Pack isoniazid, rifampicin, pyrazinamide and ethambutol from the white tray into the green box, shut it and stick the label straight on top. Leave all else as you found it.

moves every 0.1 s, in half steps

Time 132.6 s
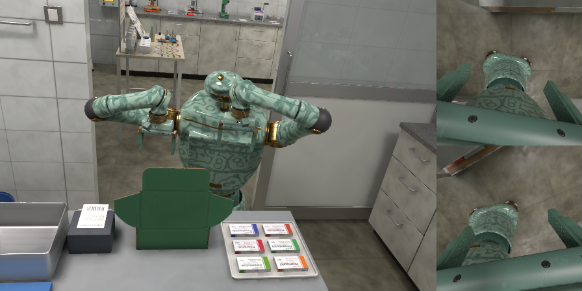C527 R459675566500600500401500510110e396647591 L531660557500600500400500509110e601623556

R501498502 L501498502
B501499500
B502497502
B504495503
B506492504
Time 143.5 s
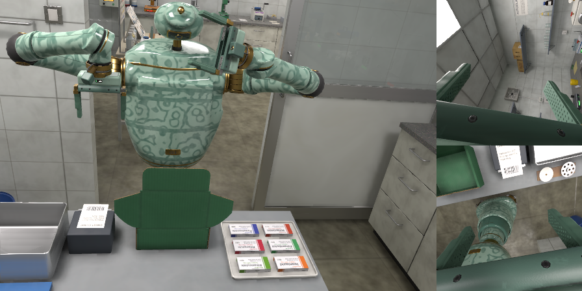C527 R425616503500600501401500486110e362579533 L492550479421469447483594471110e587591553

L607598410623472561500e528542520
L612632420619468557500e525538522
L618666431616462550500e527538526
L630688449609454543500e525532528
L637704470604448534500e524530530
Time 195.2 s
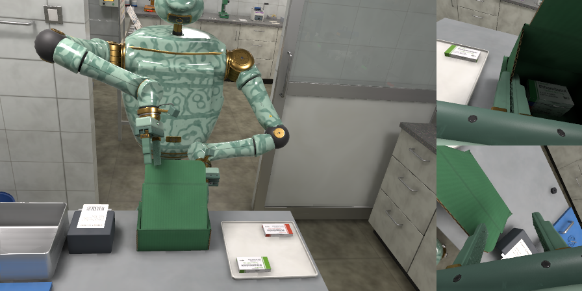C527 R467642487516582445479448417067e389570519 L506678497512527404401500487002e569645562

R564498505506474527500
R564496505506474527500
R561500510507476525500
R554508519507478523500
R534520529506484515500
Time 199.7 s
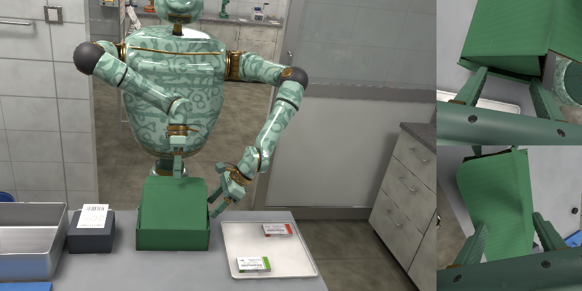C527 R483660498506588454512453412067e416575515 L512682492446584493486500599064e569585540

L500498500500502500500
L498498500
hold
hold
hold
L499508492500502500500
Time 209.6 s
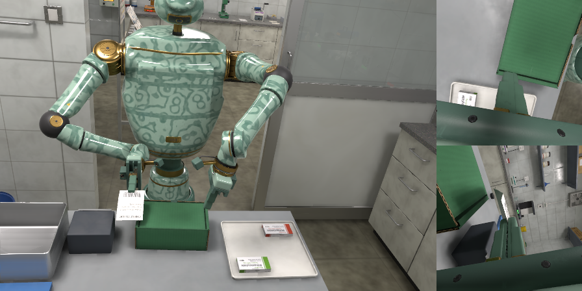C527 R451672493511506401501400494000e381640533 L507669476474597497490501599000e555584534

R598498507510502501500e584534493 L471500502
R596498509512502502500e585530495 L441498502500502500500
R592500508512502502500e585526499 L415498503
R584504507512502502500e580520503 L405504503500502500500
R561518510516502500500 L411524502500502500500
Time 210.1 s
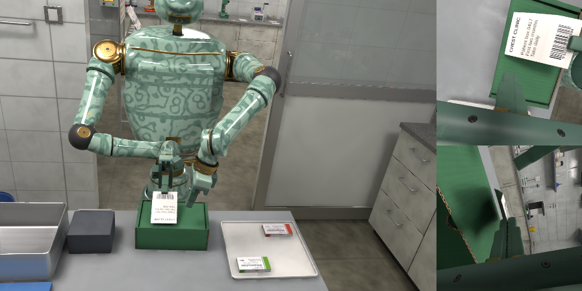C527 R476673494508516402502401484000e403647533 L491669476474597497491500600000e544585531

R536532515518500500500 L429546502500502500500
R514540514520498501500 L460556501
R504540513518498500500 L486554500
R501526508512500502500 L500534500
R499508504504500501500
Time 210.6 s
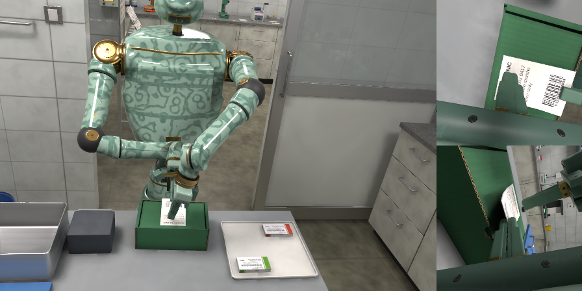C527 R481682498507531405502405469000e408650535 L481681476474597498492500600000e534595529

hold
hold
R500498500
hold
hold
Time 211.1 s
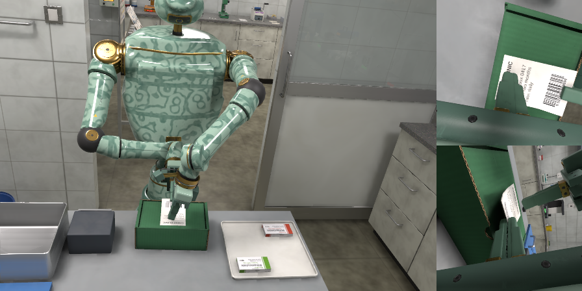C527 R481682498507531405502405469000e407650535 L482681476474597498492500600000e535595529

R500498500
hold
hold
hold
L502514502
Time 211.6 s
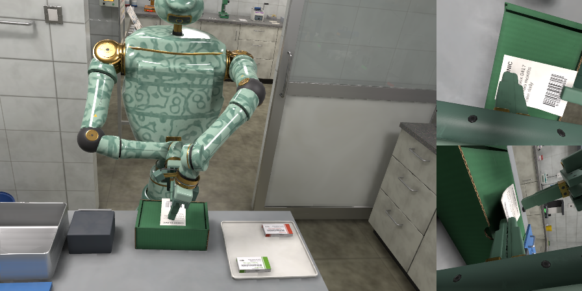C527 R481681498507531405502405469000e407650535 L482681476474597498492500600000e535595529

L502526502500502500500
L500528502
L500518500
L500516502
hold
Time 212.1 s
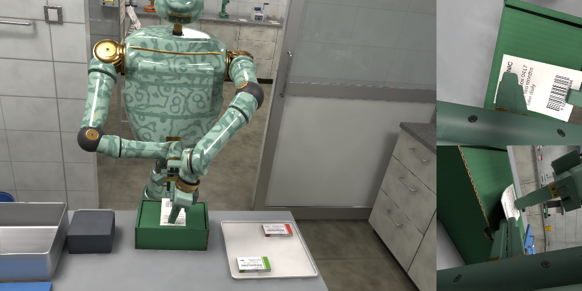C527 R481681497507531405503405470000e407650535 L482685476474597497493501600000e534598529

hold
R502496500500500498512 L500510502
R502492500500502498500 L500508502
L500506502
R501496506
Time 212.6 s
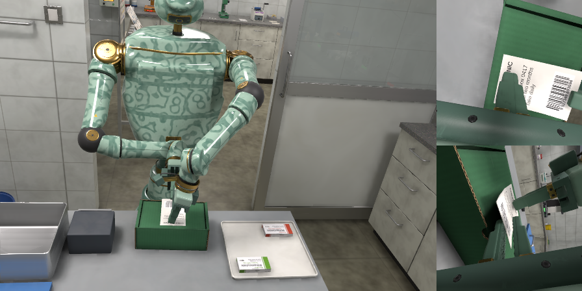C527 R481680497506531405502405469012e408650535 L482685477474597498493501600000e534597529

R498492530e499508510
R489486553500500500528
R462482555
R432482543 L500504502
R408486524 L499496508
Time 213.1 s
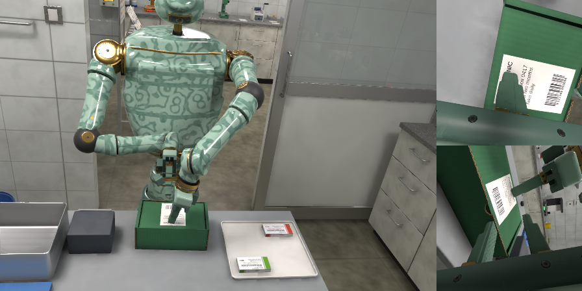C527 R474677508507531405502405469040e400654541 L482685477474597498493501600000e534597529

R398488508 L500486518
R393490504 L499482536
R397490504 L497490550
R411490502 L499506540
R431492501 L499518522
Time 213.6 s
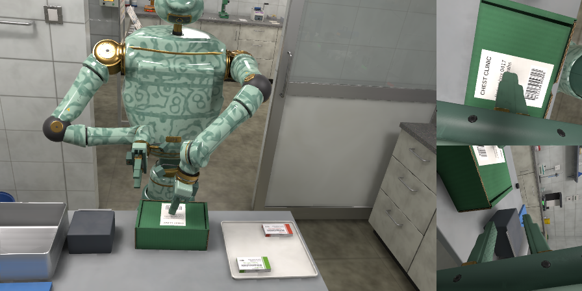C527 R447674510507531405502405469040e374646544 L481683485474597497493501600000e539591530

R462496499 L499520508
L500514502
hold
hold
L501500506
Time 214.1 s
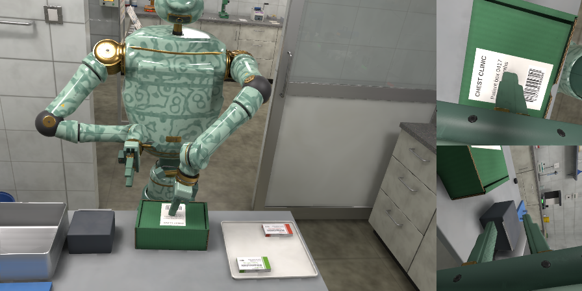C527 R443674510507531405502405469040e370644544 L481685486474596498493501600000e539592530

L500494516
L497492534
L496496548
L496504542
L499510522500500498500
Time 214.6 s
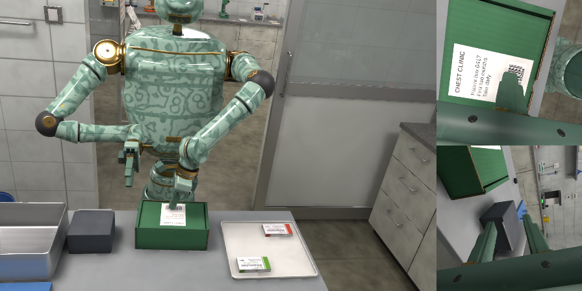C527 R443674510507531405502405469040e370644544 L480685494474596498493500600000e541587530

L501512508
L500512502
hold
hold
hold
hold
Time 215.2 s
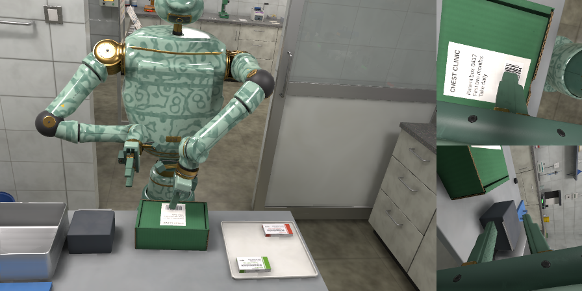C527 R443674510507531405502405469040e370644545 L481685495475597497493501600000e541587530

L502486502
L508462503500500500540
L529440498500500502540
L555436497500500500540
L575442496500502500530
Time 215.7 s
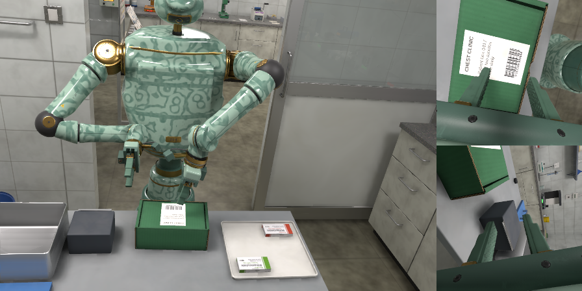C527 R443674510507531405502405469040e370644544 L489674495474597497493501600069e547579533

L581450495
L583454495e575486530
L581456497e568488532
L569462497e556490530
L551472499e535486523
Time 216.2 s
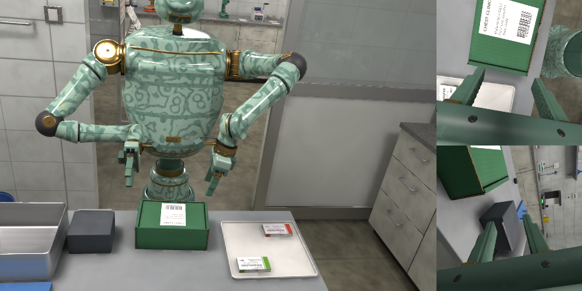C527 R443674510507531405502405469040e370644544 L509663494474597497493501600070e565574541

L526486500e518494513
L508494499e504498503
hold
L500500500
hold
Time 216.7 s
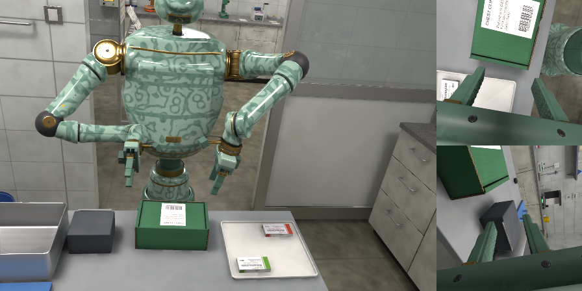C527 R443674510507531405502405469040e370644544 L511661493474597498493501600070e567573542

hold
hold
hold
hold
hold
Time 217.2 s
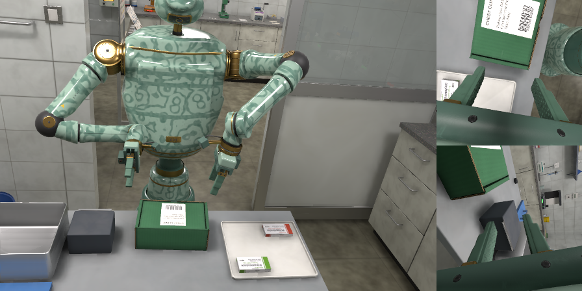C527 R443674510507531405502405469040e370644544 L511661493474597498493501600070e567573542

done
